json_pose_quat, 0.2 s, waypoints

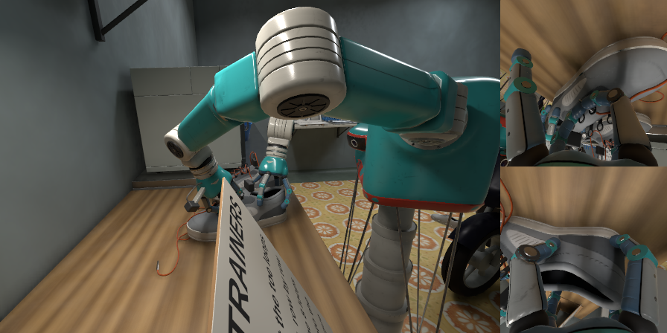R 369 195 58, 8 39 -92, -99 15 -3, 84, tips 0 -51 123, 56 0 123, 0 46 123, -57 0 124. L 441 301 79, -22 -38 -90, 74 54 -41, 0, tips 0 6 111, 89 0 115, 0 -5 111, -89 0 115. Base. Camera 207 803 364, 31 -90 -30, -95 -32 -3
{"right": {"position": [0.369, 0.195, 0.058], "rotation": [0.162, -0.642, 0.739, 0.120], "gripper": 0.084, "thumb": [0.000, -0.051, 0.123], "index": [0.056, 0.000, 0.123], "middle": [0.000, 0.046, 0.123], "ring": [-0.057, 0.000, 0.124]}, "left": {"position": [0.441, 0.301, 0.079], "rotation": [0.016, -0.424, -0.877, 0.227], "gripper": 0.000, "thumb": [0.000, 0.006, 0.111], "index": [0.089, 0.000, 0.115], "middle": [0.000, -0.005, 0.111], "ring": [-0.089, 0.000, 0.115]}, "base": [0.000, 0.000, 0.000]}

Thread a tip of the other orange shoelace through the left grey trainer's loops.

{"right": {"position": [0.370, 0.194, 0.056], "rotation": [0.163, -0.638, 0.742, 0.127], "gripper": 0.070, "thumb": [0.000, -0.019, 0.116], "index": [0.006, -0.001, 0.111], "middle": [0.008, 0.002, 0.107], "ring": [-0.015, -0.001, 0.117]}, "left": {"rotation": [0.017, -0.422, -0.878, 0.227], "thumb": [0.000, 0.004, 0.109], "index": [0.088, 0.000, 0.115], "middle": [0.000, 0.000, 0.107], "ring": [-0.092, 0.000, 0.113]}, "base": [0.001, 0.000, 0.000]}
